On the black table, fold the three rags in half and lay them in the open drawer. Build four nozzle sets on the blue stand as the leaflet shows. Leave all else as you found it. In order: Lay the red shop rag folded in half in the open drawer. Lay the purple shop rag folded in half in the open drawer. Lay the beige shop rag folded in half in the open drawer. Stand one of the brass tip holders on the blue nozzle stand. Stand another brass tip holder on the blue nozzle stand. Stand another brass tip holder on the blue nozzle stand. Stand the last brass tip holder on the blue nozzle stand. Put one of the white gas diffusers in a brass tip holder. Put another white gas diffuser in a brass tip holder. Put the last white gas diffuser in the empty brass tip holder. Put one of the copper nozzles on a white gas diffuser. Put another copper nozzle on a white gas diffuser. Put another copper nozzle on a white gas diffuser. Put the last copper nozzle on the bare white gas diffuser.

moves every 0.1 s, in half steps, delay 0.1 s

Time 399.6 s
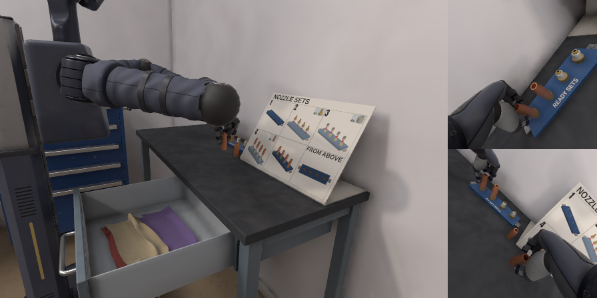C517 R503564483500600500579500562009t515529624i515560626m507545563r490542556l478542551e497518388 L505572565508598517404512475009t515470624i515438625m507455563r490457556l478458551e404502572

L498502501t502490498i502510497
L498500501t501497499i501503499
Lt500501500i500499500
L500500500t500502500i500498500
Lt500503500i499497500
Lt500504500i500496500
Lt500507500i500493500m500502503r500502504l500502504
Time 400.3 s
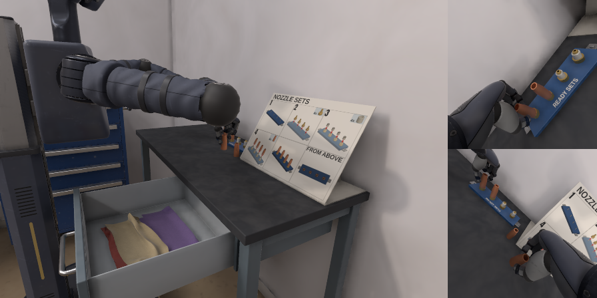C517 R503564483500600500579500562009t515529624i515560626m507545563r490542556l478542551e497518388 L505572565508598517404512474013t515473624i515435626m507455563r490457556l478458551e403502572

Lt500504501i500494500m500501503l500501503
Lm500501508r500502507l501502506
Lt500501500m500501507
L500498500m500500506r500500504l500500503
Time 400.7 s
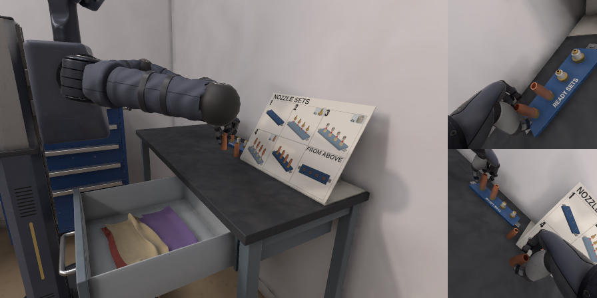C517 R503564483500600500579500562009t515529624i515560626m507545563r490542556l478542551e497518388 L505572565508598517404512475020t515478625i515428626m507457570r490459562l479461557e403502572

L500488500m500500504r500500502l500500502
L500476500r500500502l500500502
L498464501r500500502
L496458501498500501500
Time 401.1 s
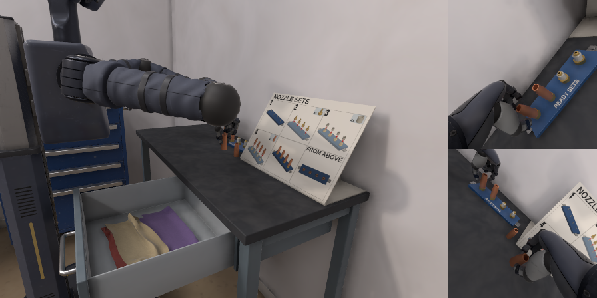C517 R503564483500600500579500562009t515529624i515560626m507545563r490542556l478542551e497518388 L505569565508598517404512475021t515478624i515428626m507457574r490459565l478461559e403500572

L491456506496504501500
R499498502 L482460517494510502500
R496498517 L460468535491514504500
R493494535t500515496i502487496r499501500 L443472552489518505500
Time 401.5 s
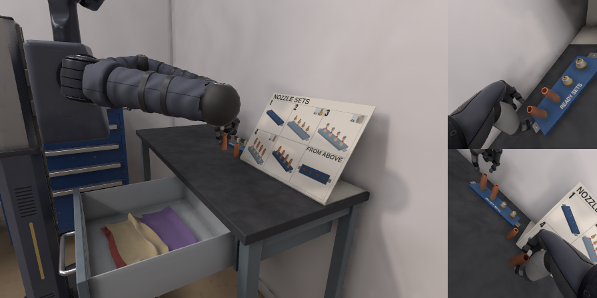C517 R503564484500600500579500562009t515529624i515560626m507545563r490542556l478542551e498518389 L502561567507599514403510479021t515478624i515428626m507457574r490459566l478461559e396497576

R492492556 L436480556489518505500
R492492572 L435490552491518504500e432502526
R495492578 L435496546493520506500
R501494574 L432496542493520506500
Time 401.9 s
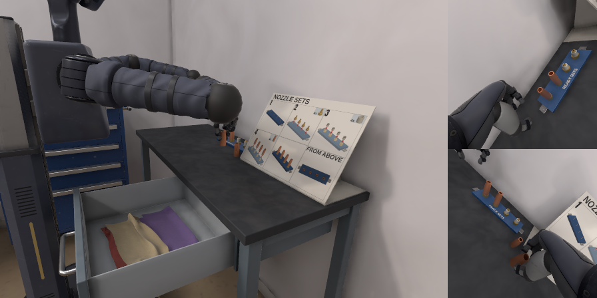C517 R501563497500600500579500562008t514529624i515561626m507545563r489543556l478542551e500519404 L488557579505600506401505491021t515478624i515428626m507457574r490459566l478461559e381497582

R508494570 L430496541493518506500
R513496567 L430498539493518506500
R521498565e495494559 L440500530495516505500
R527500565e493490560 L456500522497512505500
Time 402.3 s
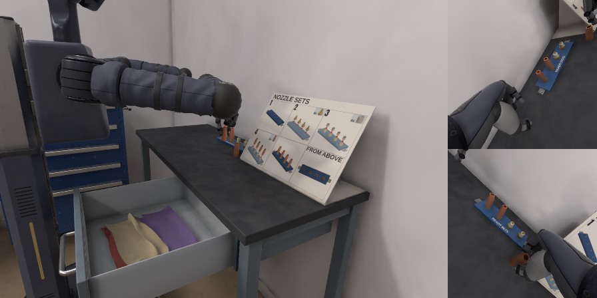C517 R504562512499600500579501562008t514529624i515561626m507545563r489543556l478542551e499519418 L474556587502600501400502505021t515478624i515428626m507457574r490459566l478461559e369501585

R534500568 L478500510
R538502569t503514496 L493500504
R538502567
R537504563
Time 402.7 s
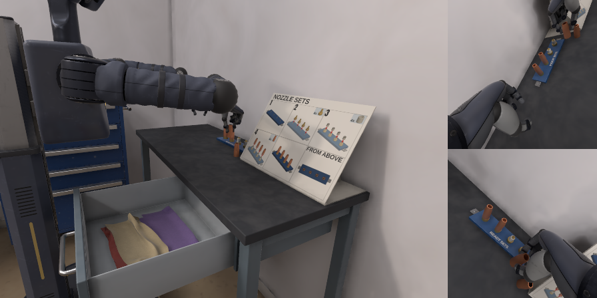C517 R511562526499600500579501562008t515529624i515561626m507545563r489543556l478542551e497518431 L470556589500600500400500509021t515478624i515428626m507457574r490459566l478461559e367502585

R532504552
R527506541
R522508529
R518510522
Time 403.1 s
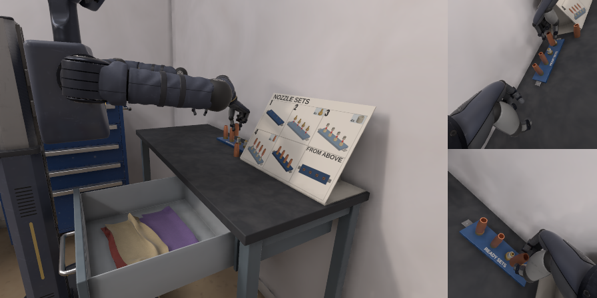C517 R518564537499600500579501562008t515529624i515561626m507545563r489543556l478542551e493518441 L470556589500600500400500508021t515478624i515428626m507457574r490459566l478461559e367502585

R512510513
R506508507
R503504503
hold
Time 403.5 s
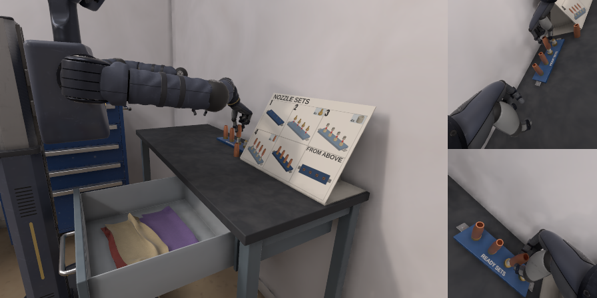C517 R520566539500600500579500562008t515529624i515561626m507545563r489543556l478542551e492519443 L470556589500600500400500508021t515478624i515428626m507457574r490459566l478461559e367502585

hold
hold
R499500498
R500504500
R500506500
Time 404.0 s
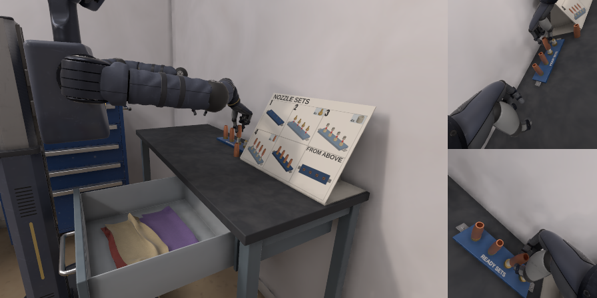C517 R520566539500600500579500562008t515529624i515561626m507545563r489543556l478542551e492520443 L470556589500600500400500508021t515478624i515428626m507457574r490459566l478461559e367502585

R500508500
R500508500
R499506498
R499504498
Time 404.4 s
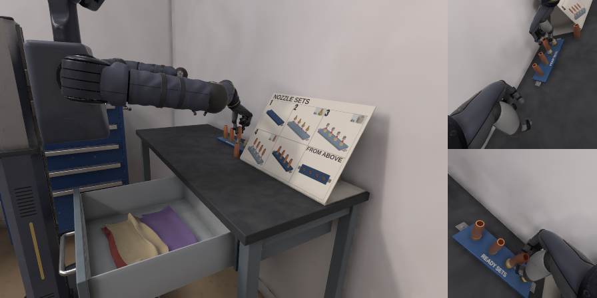C517 R520568539500600500579500562008t515529624i515561626m507545563r489543556l478542551e492520443 L470556589500600500400500508021t515478624i515428626m507457574r490459566l478461559e367502585

R500504500
R500504500
hold
hold
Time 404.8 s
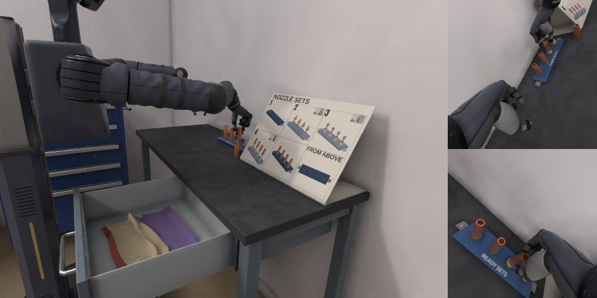C517 R520569539500600500579500562008t515529624i515561626m507545563r489543556l478542551e492521443 L470556589500600500400500508021t515478624i515428626m507457574r490459566l478461559e367502585

hold
R500504500
R500508500
R498512501
R500512500
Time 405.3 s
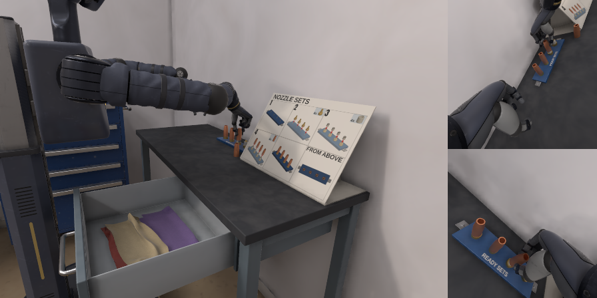C517 R520570539500600500579500562008t515529624i515561626m507545563r489543556l478542551e492522443 L470556589500600500400500508021t515478624i515428626m507457574r490459566l478461559e367502585

R499510498
R499508498e501496498
R500508500
R500504500
